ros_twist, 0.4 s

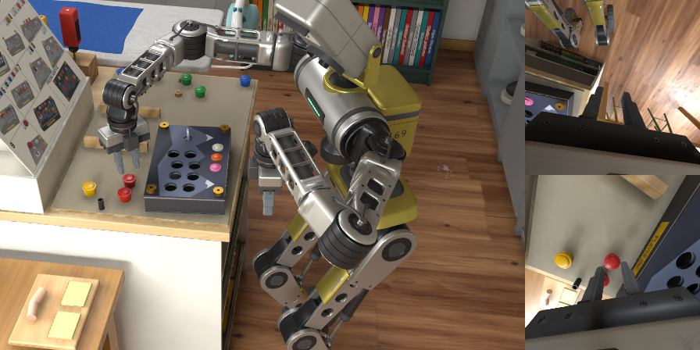R 535 -125 933, -1 0 -100, -95 -30 1, 30. L 279 179 1016, 0 0 -100, 29 96 0, 34. Base. Camera 677 1253 2071, -26 -72 -65, -95 31 4

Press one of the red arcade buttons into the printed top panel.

right_twist: {linear: {x: 0.005, y: 0.000, z: -0.011}, angular: {x: 0.00, y: 0.00, z: 0.00}}
right_gripper: {position: 0.030}
left_twist: {linear: {x: 0.000, y: 0.000, z: 0.000}, angular: {x: 0.00, y: 0.00, z: 0.00}}
left_gripper: {position: 0.034}
cmd_vel: {linear: {x: 0.000, y: 0.000}, angular: {z: 0.000}}
